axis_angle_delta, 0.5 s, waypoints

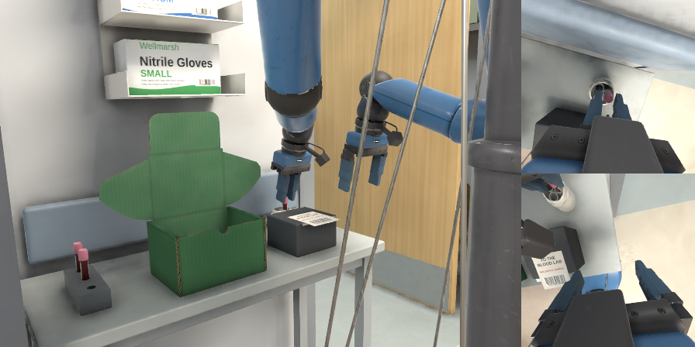R 353 -221 140, 21 0 -98, 0 -100 0, 94. L 535 -140 89, 26 2 -97, 8 -100 0, 23. Base. Camera -328 538 333, 81 -56 -16, -57 -82 -3

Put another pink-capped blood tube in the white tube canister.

right position: 0.0 0.0 0.0; rotation: 0.32 0.95 -0.02 0.2
left position: -2.1 1.9 4.2
base: 0.0 0.0 0.0
